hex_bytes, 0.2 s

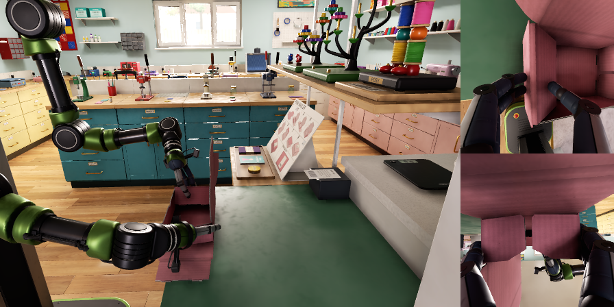R -134 475 664, -1 48 88, -100 3 -3, 126, tips 0 -91 136, 12 66 147, -12 67 148. L -147 459 854, 36 89 -28, -9 -27 -96, 33, tips 0 26 145, 12 -24 146, -12 -25 147. Base. Camera 514, -1 35 94, 100 1 0

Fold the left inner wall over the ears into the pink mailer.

8008008008008008000218008008008008008008008008007C87E98A892D8097FEC328007F47FB800800800800800800800800800
